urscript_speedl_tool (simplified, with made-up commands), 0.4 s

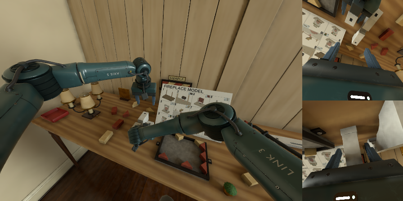R -6 480 434, 28 64 72, -93 0 36, 68. L -28 294 462, 5 95 29, -99 1 12, 72. Base. Camera 535, 0 52 85, 100 0 0

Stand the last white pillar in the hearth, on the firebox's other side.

right: speedl(in_tool([0.000, 0.000, 0.000, 0.00, 0.00, 0.00]), a=5)
right: rq_move(191)
left: speedl(in_tool([0.000, 0.000, 0.000, 0.00, 0.00, 0.00]), a=5)
left: rq_move(88)
set_base([0.000, 0.000, 0.000])
